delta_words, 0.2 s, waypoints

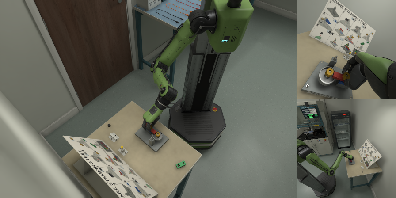R -8 1004 584, -9 99 -9, -82 -12 -56, 12, tips 8 34 123, 25 59 125, 5 63 125, -10 43 55. Camera 1075, -2 79 61, 100 2 0

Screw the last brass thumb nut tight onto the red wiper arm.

R left 2 up 1 tipnear 5 cw 5 tipright 3 close 12t518535483i495484493m500481491r500500500
